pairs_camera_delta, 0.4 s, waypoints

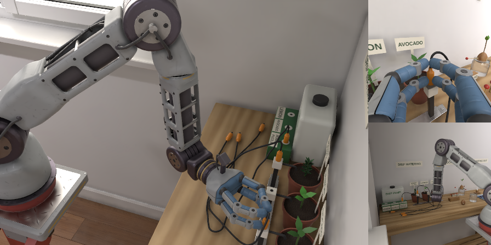R 169 200 812, 66 49 -58, -76 41 -51, 0, tips 19 -8 145, 18 7 146, -18 12 145, -18 -9 145. Base. Camera 809, 0 -77 -63

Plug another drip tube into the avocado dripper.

position x=+3 y=-5 z=-8 rotation rx=-0.1 ry=+0.2 rz=-0.3 grip=+23 thumb thumb_x=+0 thumb_y=-11 thumb_z=+0 index index_x=+0 index_y=+12 index_z=+1 middle middle_x=+0 middle_y=+5 middle_z=+1 ring ring_x=+0 ring_y=-7 ring_z=+1 | base forward=+0 left=+0 turn_left=+0.0
